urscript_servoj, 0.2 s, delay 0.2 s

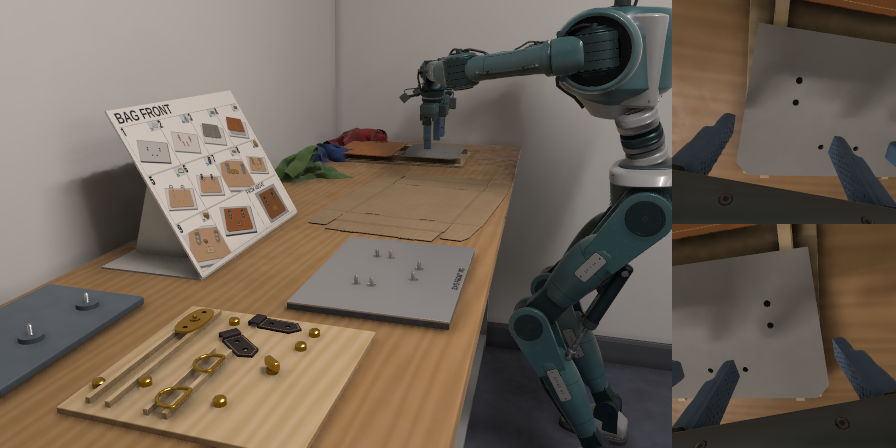R joints 82 38 -88 71 -88 83 -165, 556 -231 74, -4 11 -99, 30 -95 -12, 92. L joints 81 -1 -87 59 84 -82 65, 525 -71 73, 1 -11 -99, 9 -99 12, 92. Torso joints 366. Base. Camera -146 1739 371, 47 -84 -28, -87 -49 -1
servoj([1.4377, 0.6617, -1.5432, 1.2465, -1.5352, 1.4557, -2.8768]) # right
rq_move(42) # right
servoj([1.4134, -0.0209, -1.5222, 1.0254, 1.4594, -1.4289, 1.1323]) # left
rq_move(42) # left
set_torso([0.366])
set_base([0.000, 0.000, 0.0000])

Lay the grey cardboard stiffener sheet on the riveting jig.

servoj([1.3894, 0.6502, -1.5564, 1.2253, -1.5553, 1.4056, -2.8856]) # right
servoj([1.3624, -0.0194, -1.5374, 1.0163, 1.4258, -1.3816, 1.1191]) # left
